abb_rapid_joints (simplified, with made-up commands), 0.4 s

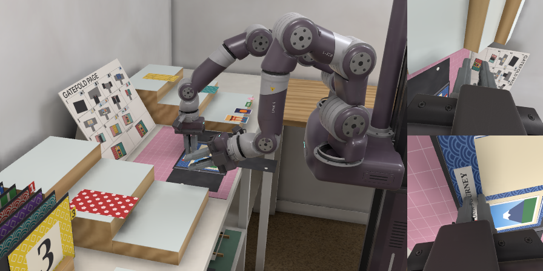R joints -19 54 13 66 2 50 108, 527 -19 15, -6 0 -100, -100 0 6, 12. L joints 23 2 54 122 -23 -63 91, 449 268 130, 90 0 -43, 43 0 90, 17. Torso joints 704. Base. Camera 161 1339 713, 21 -89 -41, -97 -24 2
T_ROB_R: MoveAbsJ [-19.4,54.1,12.9,66.3,1.6,50.0,108.4], v10, fine, tool0;
T_ROB_R: g_MoveTo 11.7;
T_ROB_L: MoveAbsJ [22.8,2.3,53.6,121.9,-23.2,-62.7,90.9], v10, fine, tool0;
T_ROB_L: g_MoveTo 17.3;
Set_torso [704.1];
Set_base [0.0,0.0,0.0];

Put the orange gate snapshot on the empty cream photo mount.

T_ROB_R: MoveAbsJ [-19.7,53.5,12.9,66.7,1.6,50.3,108.7], v10, fine, tool0;
T_ROB_R: g_MoveTo 12.3;
T_ROB_L: MoveAbsJ [22.8,2.2,53.5,122.0,-23.2,-62.6,90.9], v10, fine, tool0;
Set_base [-0.1,0.1,0.0];
